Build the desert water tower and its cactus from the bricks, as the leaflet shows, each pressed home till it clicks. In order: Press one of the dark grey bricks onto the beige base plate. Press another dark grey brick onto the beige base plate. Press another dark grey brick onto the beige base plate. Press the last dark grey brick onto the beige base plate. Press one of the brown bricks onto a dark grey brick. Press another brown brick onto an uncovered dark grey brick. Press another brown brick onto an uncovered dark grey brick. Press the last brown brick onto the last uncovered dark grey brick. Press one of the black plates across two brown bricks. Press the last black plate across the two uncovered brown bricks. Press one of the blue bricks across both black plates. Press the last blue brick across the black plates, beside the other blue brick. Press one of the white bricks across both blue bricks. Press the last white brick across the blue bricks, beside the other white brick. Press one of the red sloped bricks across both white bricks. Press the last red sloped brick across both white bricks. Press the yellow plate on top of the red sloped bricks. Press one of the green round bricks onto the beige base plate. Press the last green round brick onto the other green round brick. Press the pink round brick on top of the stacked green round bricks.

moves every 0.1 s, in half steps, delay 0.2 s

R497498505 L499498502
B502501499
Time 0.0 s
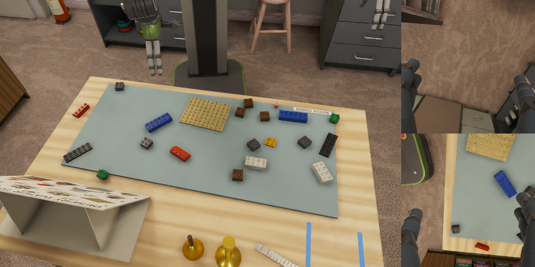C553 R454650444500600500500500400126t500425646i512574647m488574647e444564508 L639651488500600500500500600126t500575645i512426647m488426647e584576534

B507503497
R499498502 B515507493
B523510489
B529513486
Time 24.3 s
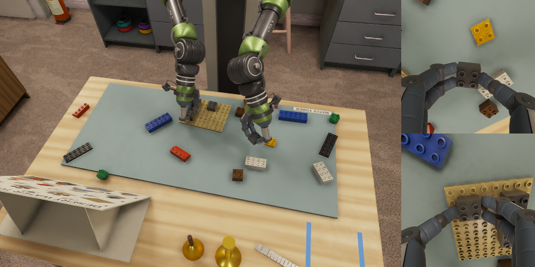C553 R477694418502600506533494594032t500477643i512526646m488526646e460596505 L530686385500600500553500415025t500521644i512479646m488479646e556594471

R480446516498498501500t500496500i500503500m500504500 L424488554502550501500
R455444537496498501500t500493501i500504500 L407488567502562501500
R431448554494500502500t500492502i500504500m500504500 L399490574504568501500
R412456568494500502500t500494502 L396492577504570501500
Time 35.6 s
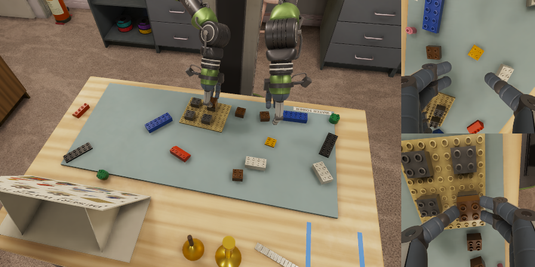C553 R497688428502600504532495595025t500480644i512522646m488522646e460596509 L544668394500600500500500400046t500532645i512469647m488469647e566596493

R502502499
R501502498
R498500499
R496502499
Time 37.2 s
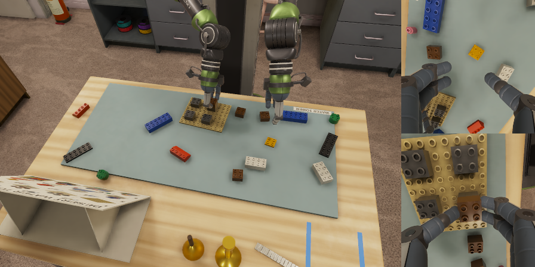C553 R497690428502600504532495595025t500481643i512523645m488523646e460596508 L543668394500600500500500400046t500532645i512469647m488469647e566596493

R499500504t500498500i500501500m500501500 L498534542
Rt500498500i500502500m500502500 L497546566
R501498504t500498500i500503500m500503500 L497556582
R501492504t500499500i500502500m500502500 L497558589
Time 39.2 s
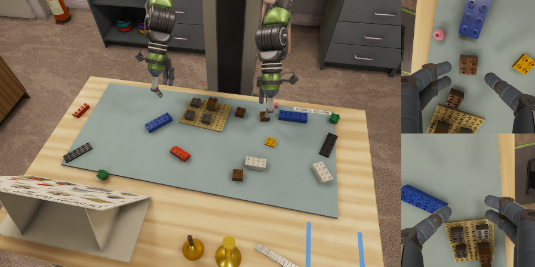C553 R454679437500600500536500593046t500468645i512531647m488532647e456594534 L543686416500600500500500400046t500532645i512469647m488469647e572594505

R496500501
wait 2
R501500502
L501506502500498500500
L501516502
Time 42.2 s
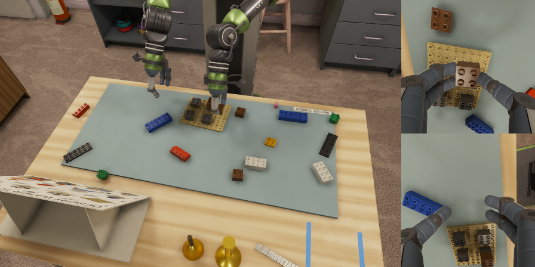C553 R451680438499600500536501593046t500468645i512531647m488532647e457593535 L498683414500600500472500404025t500520644i512478647m488478646e563596485

L480520502
hold
hold
hold
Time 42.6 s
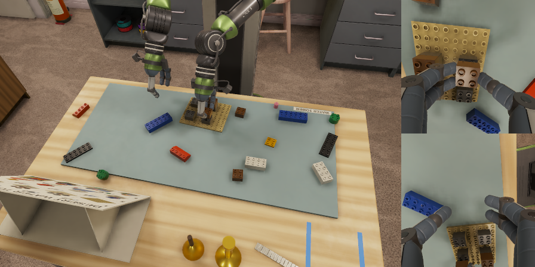C553 R451680438500600500536501593046t500468645i512531647m488532647e457593535 L492686414500600500468500405025t500520644i512478647m488478646e558596481

L501500502
hold
L501500502
L500504500503500497500
L500510500507500496500
L500512500
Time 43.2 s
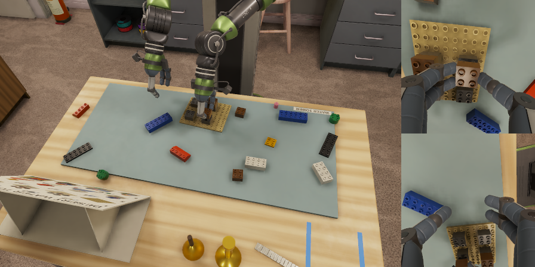C553 R451680438500600500536500593046t500468645i512531647m488532647e457593535 L492687414500600500468500405025t500520644i512478647m488478646e558596481

L502512501
L503508503
L503504503
L501502504
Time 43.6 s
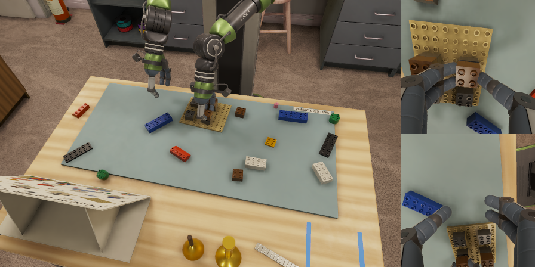C553 R451680438500600500536500593046t500468645i512531647m488532647e457593535 L492689413501600503468503405025t500520644i512478647m488478646e556595479

L499502504
L498502501
L498500499
L501500498t500471486m500528488
L503502497
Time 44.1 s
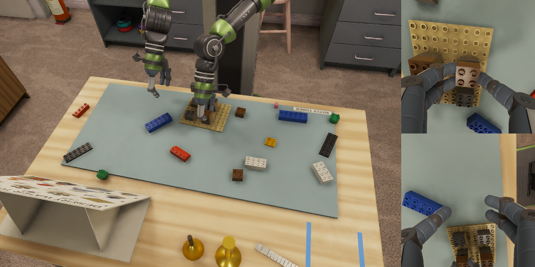C553 R451680438500600500536501593046t500468645i512531647m488532647e457593535 L492689414501600503468503405025t500520644i512478646m488478646e556595479

L504508499
L503516503
L503522503
L501528504
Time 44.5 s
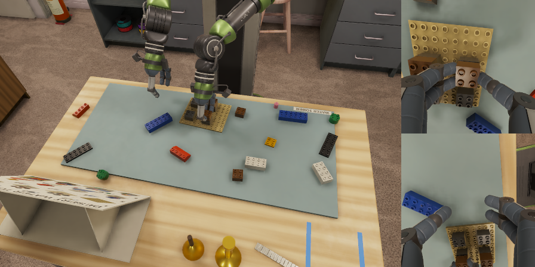C553 R451680438500600500536501593046t500468645i512531647m488532647e457593535 L492689413501600503468503405025t500520644i512478646m488478646e555595479

hold
Lt500470484i500527489m500527489
hold
L503522503
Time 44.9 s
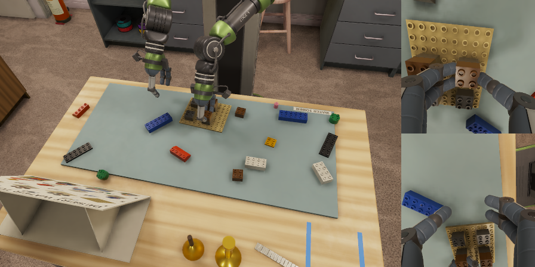C553 R452680438499600499536501593046t500468645i512531647m488532647e457593535 L491690413501600503468503405025t500520644i512478646m488478646e555595478

hold
hold
L503512503t500484494i500515496m500514496
L504504505t500501500i500501500m500501500
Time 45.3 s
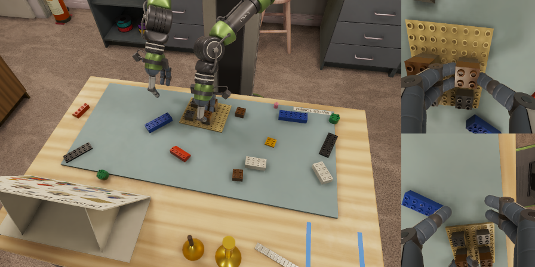C553 R452680438499600499536501593046t500468645i512531647m488532647e457593535 L491690413501600503468503405025t500519643i512478646m488477646e555595478

L503502503t500502500i500499500m500499500
L501500504t500502500i500498500m500498500
L501498502t500502500i500497500m500497500
L501492504
L503478503
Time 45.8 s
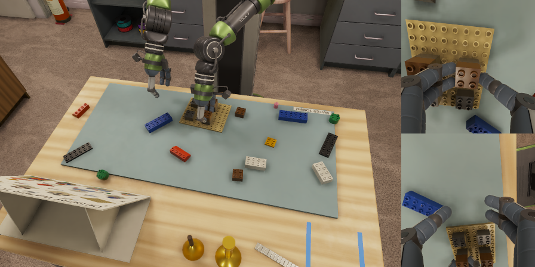C553 R451680438500600500536500593046t500468645i512531647m488532647e457594535 L491690413501600503468504405030t500522643i512476646m488476646e555595478

R504498501 L502462499
R516500497 L508446485500498500500
R536502493 L514436464500496500500t500504501i500496500m500496500
R569504486 L530436434500494500500t500506501i500495500
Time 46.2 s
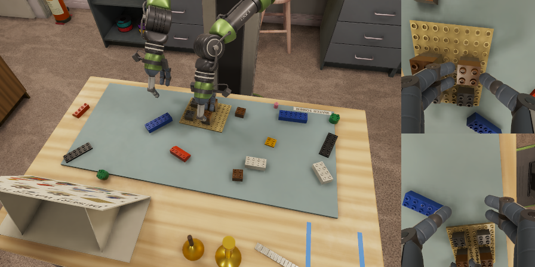C553 R451680438500600500536501593046t500468645i512531647m488532647e457594535 L492688413501600503468503405033t500524643i512474646m488474646e556596480

R600506478 L541440408498490501500t500507501m500496500
R624506473 L550448389498488501500t500505501
R636508472 L554454380498488501500
R638508471 L554462375498486501500t500502501
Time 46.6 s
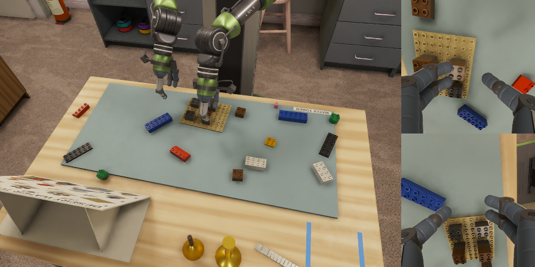C553 R461680435499600500536501593046t500468645i512531647m488532647e454594532 L495677404501600503471503404042t500529644i512470646m488470646e557596479

R639508471499502498500 L554468375496486501500
R640508473 L556472375496486499500
R640510473 L555478377496488499500
R638512473 L550486389498488499500
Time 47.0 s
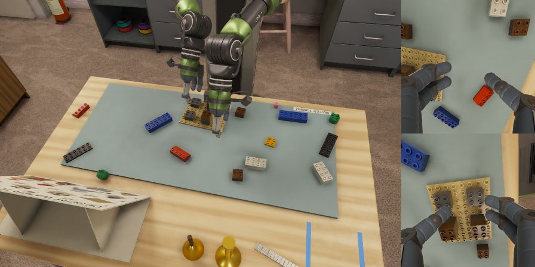C553 R483682430499600499536501593046t500468645i512531647m488532647e454596519 L504671383500600502478502402046t500532645i512469646m488469646e554594470

R634512472 L543494406498490501500
R620512475 L531498430498492501500
R602512480 L522502454
R573510486
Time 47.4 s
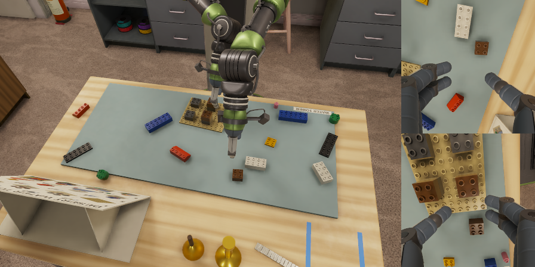C553 R506684425499600499537501593046t500468645i512531647m488532647e464595505 L512668364500600501485501401046t500533645i512469646m488469646e550590456

R548508492 L504500493
R524504497 L500498500
R511502501
hold
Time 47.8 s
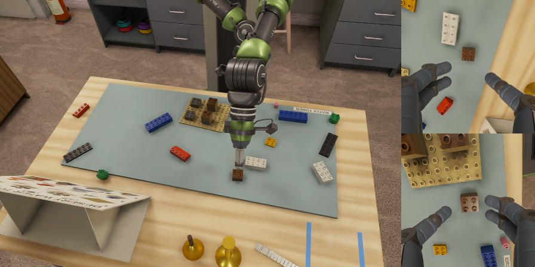C553 R521686421499600499537501593046t500468645i512531647m488532647e474593495 L515669358500600501487501401046t500533645i512469646m488469646e550588451

hold
hold
R500508500
R500520500502500499500
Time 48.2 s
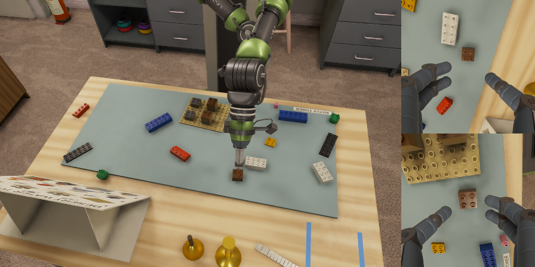C553 R522687421500600499537501593046t500468645i512531647m488532647e475592494 L515669358500600500487500401046t500533645i512469646m488469646e550588451

R501534502
R499544502t500504500i500496500m500495500
R501538502t500505500i500495500
R501528502i500495500m500495500
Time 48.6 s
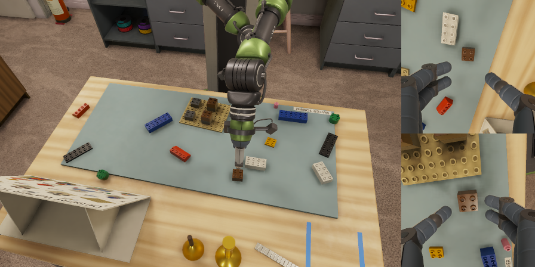C553 R522691421500600500537500593046t500468645i512531647m488531647e478591492 L515669358500600500487500401046t500533645i512469646m488469646e550588451

R501516502t500505500i500495500m500494500
Rt500505500i500495500m500494500
Rt500505500i500495500m500494500
Rt500505500i500495500m500494500
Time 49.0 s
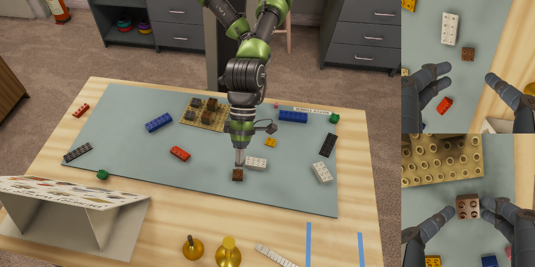C553 R522695421500600500537500593035t500474645i512525647m488525647e480590489 L515669358500600500487500401046t500533645i512469646m488469646e550588451

R499490502t500499500i500495500m500499500
R498480501t500507498i500495498m500494498
R498462501t500520492i500486495m500484494
R499450502t500532484i500478490m500476490
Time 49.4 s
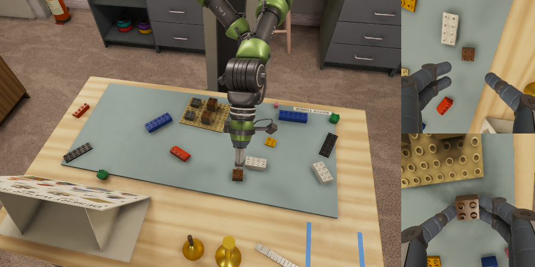C553 R522695421500600500537500593029t500475646i512522647m488522647e480590489 L515669358500600500487500401046t500533645i512469646m488469646e550588451

R501450502t500533482i500475489m500474488
R499460504t500532484i500474489m500473489
Rt500530485m500472488
R499488502
